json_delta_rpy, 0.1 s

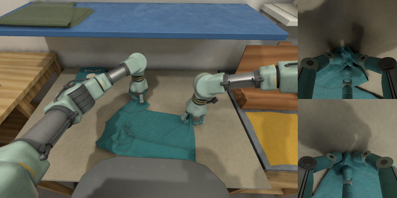R 483 -181 14, 1 0 -100, -99 14 -1, 21, tips 0 -19 146, 16 9 146, -14 8 144. L 604 80 14, 0 1 -100, 76 -64 0, 21, tips 0 19 145, 16 -9 144, -16 -9 144. Base. Head 3 49. Camera 104 3 593, 66 3 -75, 5 -100 0

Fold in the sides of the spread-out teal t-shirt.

{"right": {"position": {"x": 0.0, "y": 0.0, "z": 1.1}, "grip": 0.25, "thumb": {"thumb_x": 0.0, "thumb_y": -1.0, "thumb_z": 0.2}, "middle": {"middle_x": -1.7, "middle_y": 0.4, "middle_z": 0.2}}, "left": {"grip": 0.08, "thumb": {"thumb_x": 0.0, "thumb_y": 1.4, "thumb_z": 0.9}, "index": {"index_x": 2.5, "index_y": -1.9, "index_z": 1.3}, "middle": {"middle_x": -2.5, "middle_y": -1.9, "middle_z": 1.3}}}
